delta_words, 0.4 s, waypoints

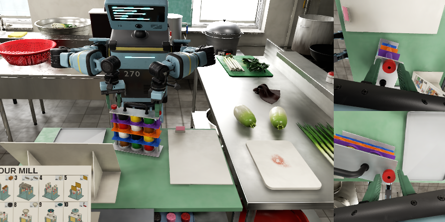R -241 645 1240, 0 100 0, -96 1 -28, 38. L -23 648 1187, 0 100 0, -18 0 -98, 38. Base. Camera 1733, 1 47 88, 100 -3 0

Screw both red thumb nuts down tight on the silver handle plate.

R right 1 ccw 24 close 15 L right 0 ccw 24 close 16 B500500500
